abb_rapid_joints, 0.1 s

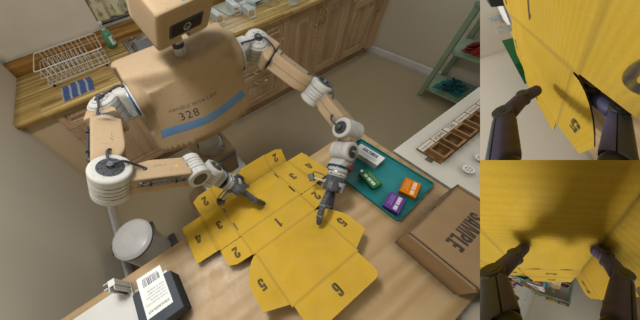R joints 97 15 -119 108 -31 -15 -7, 377 2 872, 20 51 -84, -97 0 -23, 94, tips 0 -55 146, 0 55 147. L joints 60 26 -55 57 -45 9 27, 604 116 911, 45 -74 -50, -2 55 -84, 56, tips 0 36 146, 0 -36 146. Torso joints 498. Base. Camera 717 -183 1609, -55 25 -80, 54 83 -12
T_ROB_R: MoveAbsJ [96.8,14.5,-119.2,108.3,-30.6,-15.2,-7.5], vmax, fine, tool0;
T_ROB_R: g_MoveTo 93.5;
T_ROB_R: Set_thumb [0.0,-55.2,145.9];
T_ROB_R: Set_index [0.0,54.9,146.6];
T_ROB_L: MoveAbsJ [60.2,25.9,-54.7,56.8,-45.4,8.6,26.8], vmax, fine, tool0;
T_ROB_L: g_MoveTo 55.9;
T_ROB_L: Set_thumb [0.0,36.4,145.9];
T_ROB_L: Set_index [0.0,-36.1,146.1];
Set_torso [498.4];
Set_base [0.0,0.0,0.0];

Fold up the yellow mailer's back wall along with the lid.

T_ROB_R: MoveAbsJ [96.2,14.4,-119.2,106.3,-30.8,-13.1,-7.4], vmax, fine, tool0;
T_ROB_R: g_MoveTo 78.6;
T_ROB_R: Set_thumb [0.0,-54.2,146.0];
T_ROB_R: Set_index [0.0,49.0,147.6];
T_ROB_L: MoveAbsJ [60.9,25.6,-56.5,58.4,-44.5,9.6,21.7], vmax, fine, tool0;
T_ROB_L: Set_thumb [0.0,36.2,146.0];
T_ROB_L: Set_index [0.0,-36.4,146.1];
Set_base [0.1,0.0,0.0];
